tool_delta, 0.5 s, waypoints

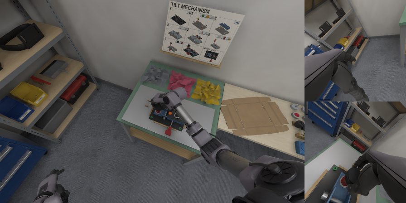R 43 799 418, 1 100 -1, -91 1 42, 45, tips 14 16 124, 23 77 125, 5 77 125, -11 40 62, -27 37 56. L -447 779 -23, 0 100 0, 58 0 -81, 96, tips 15 12 123, 26 -105 124, 5 -106 125, -16 -106 122, -40 -102 103. Base. Head -36 60. Camera 1668, 0 87 50, 100 0 0

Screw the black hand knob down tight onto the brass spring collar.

R500501500499500629485t502513498i499494499m500491498r500501496l500501496 L500500500 B500500500 E500500
